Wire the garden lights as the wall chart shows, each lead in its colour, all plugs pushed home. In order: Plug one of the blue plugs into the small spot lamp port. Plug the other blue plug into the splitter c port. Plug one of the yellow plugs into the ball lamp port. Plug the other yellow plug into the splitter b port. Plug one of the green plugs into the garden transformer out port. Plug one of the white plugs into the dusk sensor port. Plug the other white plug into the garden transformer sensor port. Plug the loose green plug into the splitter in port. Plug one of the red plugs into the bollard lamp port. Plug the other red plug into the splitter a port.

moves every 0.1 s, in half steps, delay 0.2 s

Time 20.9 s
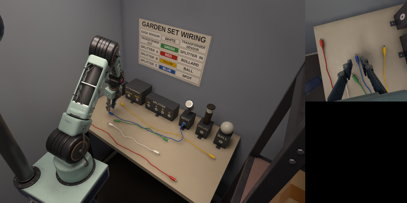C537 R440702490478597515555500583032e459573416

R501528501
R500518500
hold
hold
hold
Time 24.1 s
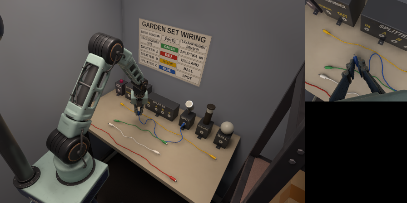C537 R489698476498596527600500505013e464566404

R573502477499538499500
R572502478499538499500
R572504484501538499500
R574508490501536499500
R575510497500536500500
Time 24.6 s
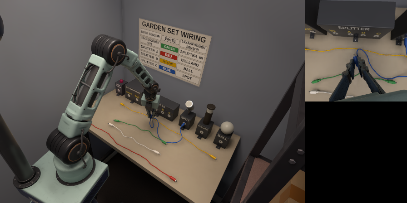C537 R510698470508596525595500469013e466567405

R562516512500530500500
R550520525501522499500
R530516524
R515510514499504499500
R505504506
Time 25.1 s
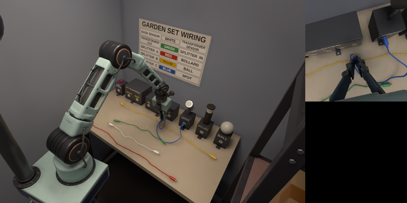C537 R527702471515596522582501442013e470575412

hold
hold
hold
hold
R504500502
R510500505
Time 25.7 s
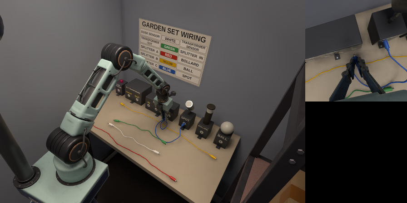C537 R529704473516596522581500441013e470577414

R512502505
R511500506
R508500506
R507500507
R507500510503500500500
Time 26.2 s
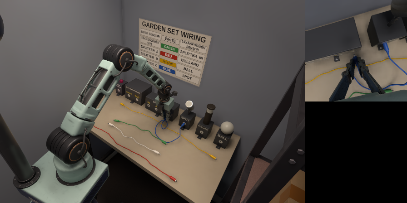C537 R532704475515596522581500441013e472578415

R505500509
R507498507501500499500
R507496510
R509496513503500497500
R512494516504500496500
